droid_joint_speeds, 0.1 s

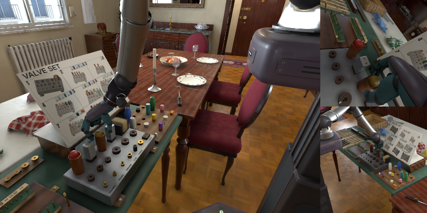R joints -27 87 -28 80 -52 -42 51, 596 136 132, 0 2 -100, 77 64 1, 43, tips 15 18 124, 24 75 126, 6 75 125, -10 41 63, -22 40 56. Torso joints 962. Base. Camera 183 541 558, 34 -81 -49, -92 -40 2

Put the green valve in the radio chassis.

[0.06, -0.30, -0.08, 0.30, -0.18, -0.08, 0.07, 0.56, 0.000, 0.000, 0.000, 0.000, 0.000, 0.000, 0.000, 0.000, 0.000, 0.000, 0.000, 0.000, 0.000, 0.000, 0.000, 0.000, 0.000, 0.000, 0.00]
